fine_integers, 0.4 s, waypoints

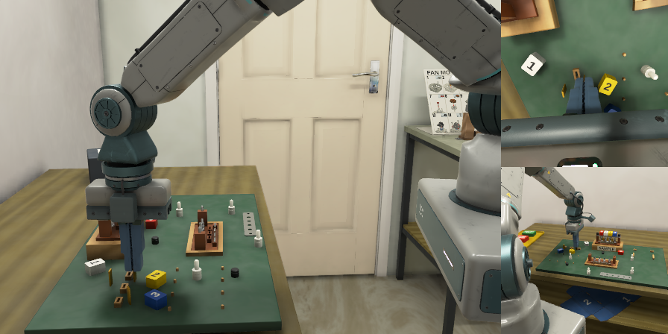R 617 161 45, 0 0 -100, -99 -15 -1, 1. Base. Camera 347 778 354, 15 -96 -25, -99 -15 0
61677,16123,4538,-23781,20434,-11,114,0,0,0

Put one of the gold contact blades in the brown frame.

60791,14693,6473,-23868,20327,-203,8,-16,0,-5
